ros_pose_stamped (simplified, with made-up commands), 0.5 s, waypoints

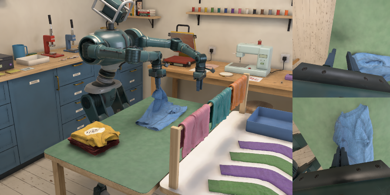R 351 81 936, 8 1 -100, 100 -5 8, 2. L 559 282 909, 1 0 -100, 2 -100 0, 33. Base. Camera 1338 -1562 1534, -52 79 -33, 83 55 0
right_pose: {position: {x: 0.3505, y: 0.0809, z: 0.9359}, orientation: {x: 0.724, y: 0.688, z: 0.033, w: 0.024}}
right_gripper: {position: 0.0024}
left_pose: {position: {x: 0.5592, y: 0.2817, z: 0.9088}, orientation: {x: 1.000, y: 0.010, z: 0.005, w: 0.000}}
left_gripper: {position: 0.0335}
base: {forward: 0.0000, left: 0.0000, turn_left: 0.000}

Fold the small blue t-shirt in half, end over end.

right_pose: {position: {x: 0.4084, y: 0.0800, z: 0.9207}, orientation: {x: 0.742, y: 0.669, z: -0.006, w: -0.051}}
right_gripper: {position: 0.0000}
base: {forward: 0.0000, left: 0.0001, turn_left: 0.000}
